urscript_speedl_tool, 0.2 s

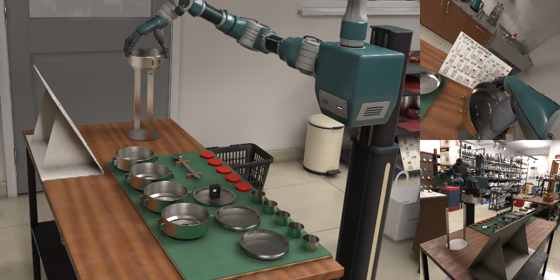R -195 403 1924, -4 100 0, -97 -4 -23, 96, tips 16 -19 119, 21 114 120, 4 114 122, -13 111 120, -28 104 102. Base. Camera 737, 2 34 94, 100 -5 0

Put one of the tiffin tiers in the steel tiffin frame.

speedl(in_tool([-0.243, 0.022, 0.005, 0.01, 0.03, 0.37]), a=5)
rq_move(0)
set_thumb([0.000, 0.000, 0.000])
set_index([0.000, 0.000, 0.000])
set_middle([0.000, 0.000, 0.000])
set_ring([0.000, 0.000, 0.000])
set_little([0.000, 0.000, 0.000])
set_base([0.000, 0.000, 0.00])
